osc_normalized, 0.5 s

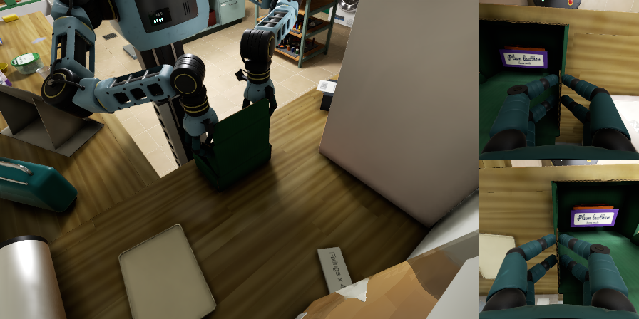R 505 -153 169, 3 0 -100, 1 100 0, 2, tips 19 -11 128, 19 7 128, -19 8 129, -19 -10 129. L 503 38 168, 2 0 -100, -4 100 0, 3, tips 18 10 130, 19 -9 129, -19 -9 130, -19 10 130. Base. Camera 942 -342 656, -54 36 -76, 61 79 -6

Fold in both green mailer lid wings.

[0.003, -0.071, 0.085, -0.022, 0.006, 0.451, 0.69, 0.000, -0.059, 0.014, 0.000, 0.057, 0.011, 0.000, 0.056, 0.009, 0.000, -0.050, 0.010, 0.005, 0.069, 0.081, 0.011, -0.004, -0.451, 0.51, 0.000, 0.092, 0.005, 0.000, -0.069, 0.009, 0.000, -0.068, 0.009, 0.000, 0.069, 0.010, 0.000, 0.000, 0.000]
